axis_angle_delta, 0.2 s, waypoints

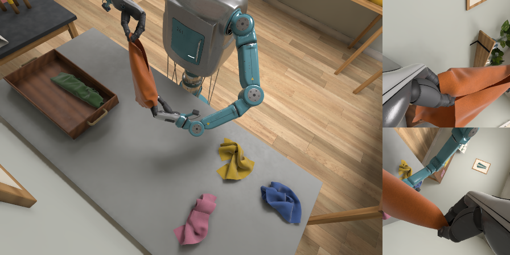R 513 39 1317, 70 59 -40, -65 76 0, 0, tips 12 38 125, 20 45 124, 4 47 126. L 514 122 1080, -38 -88 29, -91 40 2, 0, tips 15 -43 125, 23 -51 126, 5 -47 126. Base. Camera 895 493 1792, -44 -20 -87, -59 80 12

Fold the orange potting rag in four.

right position: 0.1 -0.5 -0.4; rotation: -0.08 0.16 -0.98 6.1; gripper: 0.0; thumb: 0.5 1.6 -0.5; index: -0.1 -0.7 -0.3; middle: 0.1 -0.5 -0.3
left position: 0.1 0.9 0.4; rotation: 0.54 -0.31 0.78 6.4; thumb: 0.1 -1.6 -0.6; index: -0.3 1.2 -0.5; middle: 0.0 0.4 -0.2
base: 0.0 0.0 0.0
